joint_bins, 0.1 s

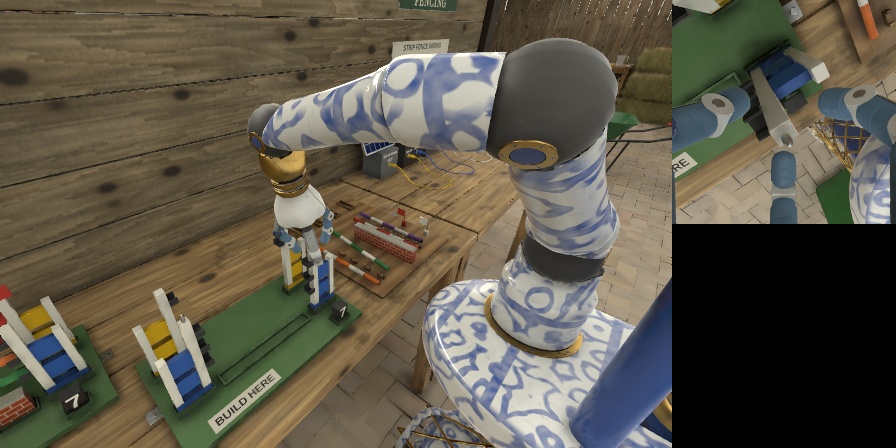R joints -88 43 -75 100 28 73 155, 423 207 1036, 1 -26 -97, -86 -50 12, 49, tips 0 -33 147, 28 16 146, -28 16 147. Torso joints 553. Base. Camera 37 543 1407, 59 -61 -53, -72 -69 0

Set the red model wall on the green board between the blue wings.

127 126 126 125 125 132 129 88 128 128 128 128 128 128 128 128 128 128 128 128 128
